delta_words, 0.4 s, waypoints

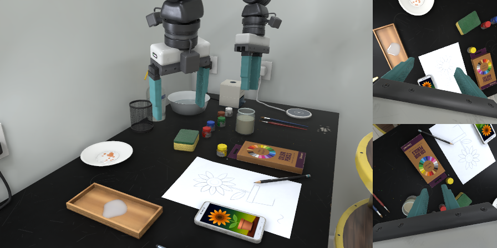R 189 239 837, -3 97 -22, -72 -18 -67, 33. L -14 221 606, -3 98 21, 85 -8 52, 98. Camera 442, 0 40 92, 100 -1 0

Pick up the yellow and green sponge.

R left 12 down 5 near 15 tipnear 7 cw 11 tipright 1 close 26 L down 33 away 89 tipaway 6 cw 16 tipleft 3 close 8
